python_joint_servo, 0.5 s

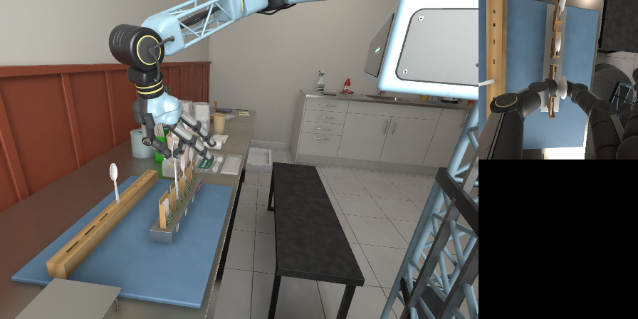R joints 43 84 66 116 78 -86 55, 614 -26 230, 0 -36 -93, -94 -31 12, 0, tips 0 -13 176, 30 110 168, 0 10 179, -30 111 168. Torso joints 787. Base. Camera 200 513 482, 34 -86 -37, -92 -39 7
arm.servo_j([0.754, 1.463, 1.146, 2.031, 1.369, -1.498, 0.959])
arm.gripper.move(0.000)
arm.move_thumb(0.000, -0.013, 0.176)
arm.move_index(0.030, 0.110, 0.168)
arm.move_middle(0.000, 0.010, 0.179)
arm.move_ring(-0.030, 0.111, 0.168)
torso.move(0.787)
base.move(0.000, 0.000, 0.000)

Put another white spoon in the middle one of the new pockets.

arm.servo_j([0.730, 1.515, 1.083, 1.992, 1.306, -1.459, 0.974])
arm.move_thumb(0.000, -0.011, 0.175)
arm.move_middle(0.000, 0.005, 0.176)
arm.move_ring(-0.030, 0.111, 0.167)
torso.move(0.788)
